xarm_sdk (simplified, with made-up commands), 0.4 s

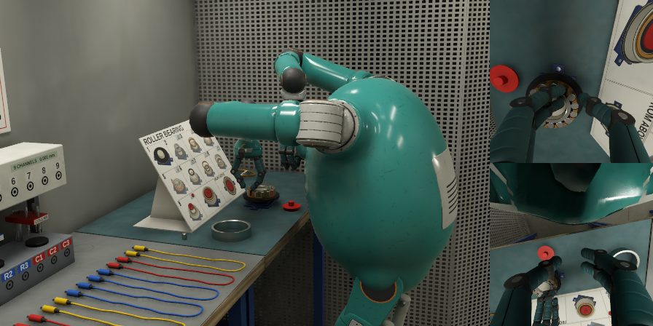R 214 -12 176, 0 1 -100, 1 100 1, 28, tips 0 -23 146, 12 22 147, -12 22 147. L 405 -84 72, 1 0 -100, 98 19 1, 19, tips 0 19 146, 12 -17 146, -12 -18 147. Base. Camera -477 1485 577, 48 -84 -24, -87 -49 -3
right.set_servo_cartesian([213.6, -12.3, 175.8, 179.3, 0.0, 179.2])
right.set_gripper_position(190)
right.move_thumb(0.0, -23.2, 145.9)
right.move_index(11.5, 22.2, 146.9)
right.move_middle(-11.5, 21.9, 146.6)
left.set_servo_cartesian([405.1, -84.0, 71.7, 179.6, -0.2, 100.9])
left.set_gripper_position(130)
left.move_thumb(0.0, 18.9, 145.7)
left.move_index(11.5, -17.0, 146.4)
left.move_middle(-11.5, -18.0, 147.0)
base.move(0.0, 0.0, 0.0)

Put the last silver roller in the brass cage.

right.set_gripper_position(189)
right.move_thumb(0.0, -23.3, 145.8)
right.move_index(11.5, 22.4, 146.8)
right.move_middle(-11.5, 22.0, 146.6)
left.set_servo_cartesian([404.5, -75.6, 82.6, 179.4, 0.0, 101.4])
left.set_gripper_position(131)
left.move_thumb(0.0, 18.8, 144.7)
left.move_index(11.5, -16.6, 146.4)
left.move_middle(-11.5, -18.0, 146.0)
base.move(-0.2, 0.2, 0.0)
